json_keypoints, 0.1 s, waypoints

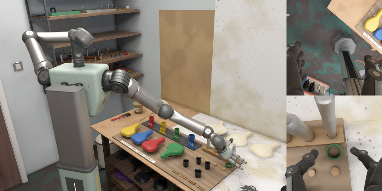R 280 -859 71, 48 -33 -81, -55 -84 2, 69, tips 0 -44 145, 23 102 129, 0 43 147, -23 103 129. L 451 261 537, 0 0 -100, 0 -100 0, 126, tips 0 76 145, 23 -74 147, 0 -74 147, -23 -74 147. Base. Camera -1139 -769 1059, 88 29 -36, 29 -95 -5
{"right": {"points": [222.3, -819.4, 168.4, 304.4, -821.7, 70.3, 255.6, -896.5, 71.8], "thumb": [0.0, -44.2, 145.0], "index": [23.0, 102.3, 129.4], "middle": [0.0, 42.8, 146.5], "ring": [-23.0, 102.5, 129.1]}, "left": {"points": [451.3, 261.0, 657.3, 451.0, 188.2, 537.1, 451.0, 334.3, 537.4], "thumb": [0.0, 75.7, 144.9], "index": [23.0, -74.1, 146.5], "middle": [0.0, -74.1, 146.5], "ring": [-23.0, -74.1, 146.5]}, "base": [0.0, 0.0, 0.000]}

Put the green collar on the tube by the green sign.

{"right": {"points": [216.1, -809.7, 144.0, 303.5, -826.4, 54.6, 260.7, -891.3, 58.7], "thumb": [0.0, -39.7, 145.1], "index": [23.0, 101.9, 129.9], "middle": [0.0, 36.0, 146.5], "ring": [-23.0, 102.8, 128.7]}, "left": {"points": [450.7, 261.1, 657.5, 450.5, 188.3, 537.4, 450.5, 334.4, 537.6]}, "base": [-0.2, 0.1, 0.000]}
